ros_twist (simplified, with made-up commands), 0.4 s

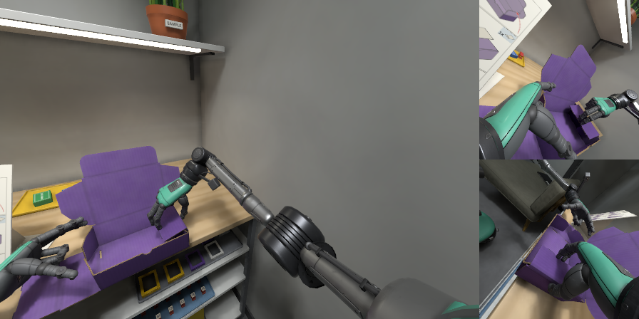R 622 -62 71, 8 7 -99, -19 98 6, 57, tips 15 15 125, 24 86 125, 7 89 126, -10 43 56, -22 42 51. L 580 149 105, 12 -98 -13, -99 -11 -9, 96, tips 12 28 116, 23 -123 116, 4 -126 121, -10 -41 66, -21 -39 59. Base. Head -26 17. Camera 150 -41 490, 81 -42 -42, -43 -90 6

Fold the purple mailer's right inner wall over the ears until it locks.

right_twist: {linear: {x: 0.000, y: 0.000, z: 0.000}, angular: {x: 0.00, y: 0.00, z: 0.00}}
right_gripper: {position: 0.042}
right_thumb: {thumb_x: 0.000, thumb_y: 0.000, thumb_z: 0.000}
right_index: {index_x: 0.000, index_y: 0.000, index_z: 0.000}
right_middle: {middle_x: 0.000, middle_y: 0.000, middle_z: 0.000}
right_ring: {ring_x: 0.000, ring_y: 0.000, ring_z: 0.000}
right_little: {little_x: 0.000, little_y: 0.000, little_z: 0.000}
left_twist: {linear: {x: -0.012, y: -0.014, z: -0.016}, angular: {x: -0.07, y: -0.01, z: -0.08}}
left_gripper: {position: 0.096}
left_thumb: {thumb_x: 0.000, thumb_y: 0.000, thumb_z: 0.000}
left_index: {index_x: 0.000, index_y: 0.000, index_z: 0.000}
left_middle: {middle_x: 0.000, middle_y: 0.000, middle_z: 0.000}
left_ring: {ring_x: 0.000, ring_y: 0.000, ring_z: 0.000}
left_little: {little_x: 0.000, little_y: 0.000, little_z: 0.000}
cmd_vel: {linear: {x: 0.000, y: 0.000}, angular: {z: 0.000}}
head: {pan: 0.00, tilt: 0.00}
